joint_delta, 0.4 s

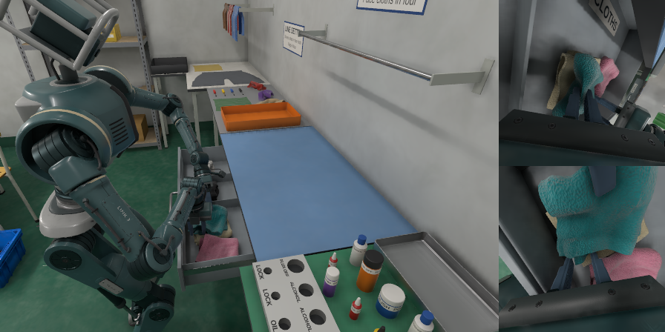R joints 30 26 -70 108 38 -91 -12, 310 -61 721, 0 5 -100, 99 -13 -1, 33. L joints 58 43 -106 101 87 -16 51, 366 36 741, 9 -73 -68, 9 -67 73, 10. Torso joints 397. Base. Camera 327 -861 1472, 18 83 -52, 98 -22 0

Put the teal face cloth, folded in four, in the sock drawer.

R519515518540527470496500 L497510503503517499478498
